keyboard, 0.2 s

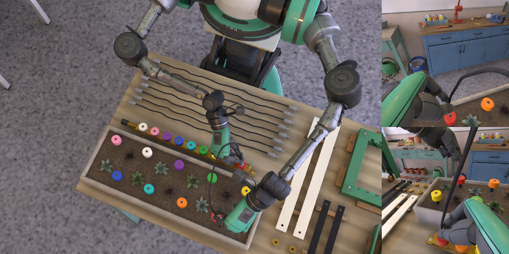R 71 1321 392, 58 78 -25, -39 -1 -92, 0, tips 15 41 126, 17 53 126, 6 44 68, -10 41 61, -21 40 55. L -7 1239 200, -53 82 21, 39 2 92, 0, tips 15 -38 125, 16 -54 126, 6 -45 64, -11 -43 56, -22 -42 51. Base. Camera 1413, -6 93 36, 100 7 0

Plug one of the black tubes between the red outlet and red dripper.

-
